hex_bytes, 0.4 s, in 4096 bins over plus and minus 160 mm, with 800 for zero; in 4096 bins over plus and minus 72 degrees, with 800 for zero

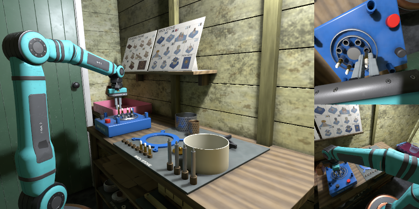R -254 244 1259, 0 100 0, -91 0 -43, 11. Camera 391, -1 18 98, 100 4 0

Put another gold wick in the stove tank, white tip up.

8057FC84F800800800EE5
